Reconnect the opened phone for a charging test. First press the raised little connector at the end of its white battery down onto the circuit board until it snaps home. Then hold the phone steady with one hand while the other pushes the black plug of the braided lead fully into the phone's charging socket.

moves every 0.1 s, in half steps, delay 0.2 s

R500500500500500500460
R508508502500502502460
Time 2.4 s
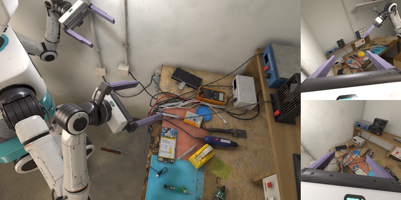C558 R503642340569550553557509418128e449671265 L457642417582507443443523421128e372706449

R518522501500502504460
R530538501500504504460
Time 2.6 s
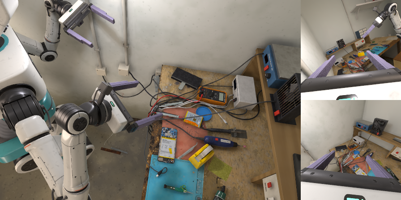C558 R503642341569550553557509418125e449671265 L457642417582507443443523421128e372706449

R540554503498508506460
R544566504496508508460
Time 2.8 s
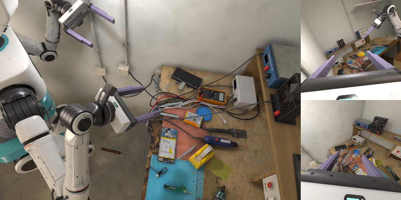C558 R506645341568551552556510417088e448672265 L457642417582507443443523421128e372706449

R544574502496508510460
R540580501496508508460
